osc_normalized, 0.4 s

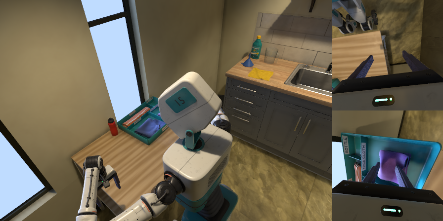R 675 -459 45, 46 3 -89, -89 -5 -46, 58. L 330 359 191, 0 0 -100, 0 100 0, 110. Base. Camera -289 524 1132, 55 -56 -62, -75 -66 -7

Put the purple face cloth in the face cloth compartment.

[0.063, 0.005, 0.034, -0.002, 0.011, 0.000, -0.25, 0.000, 0.000, 0.000, 0.000, 0.000, 0.000, -0.72, 0.000, 0.000, 0.000]
